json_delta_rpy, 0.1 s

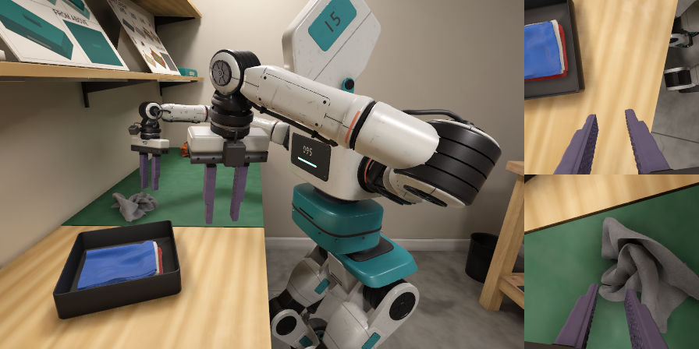R 566 -352 86, 10 11 -99, 71 -71 -1, 36. L 441 190 203, 5 -20 -98, -100 0 -5, 38. Base. Camera 559 679 443, -36 -88 -31, -93 37 2

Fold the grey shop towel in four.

{"right": {"position": {"x": -2.1, "y": 0.5, "z": -1.4}}}
